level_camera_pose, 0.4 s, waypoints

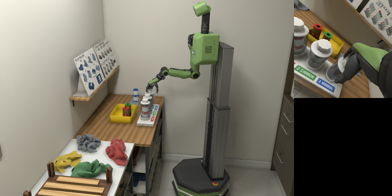R 40 937 2545, -4 100 3, -99 -5 10, 55, tips 15 -1 124, 15 94 126, 6 43 74, -10 40 65. Base. Camera 1141, 0 37 93, 100 1 0
R510734886496600503401495510055t500500500i500500500m500500500r500500500 B500500500

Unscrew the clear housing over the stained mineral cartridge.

R516739887492600505400491502054t500501500i500501500
